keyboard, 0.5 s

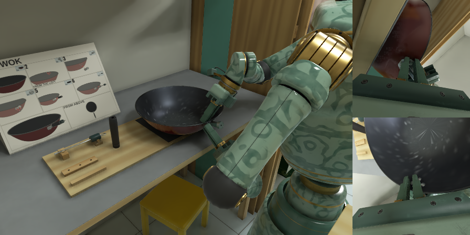R 99 439 750, -51 85 -12, 51 42 75, 8. L 107 463 729, -55 -56 62, 5 -76 -65, 12. Base. Camera 537, 0 50 87, 100 -1 0

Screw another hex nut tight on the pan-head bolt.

R> x2 L> r2 s1 k15 q16 j17 x12
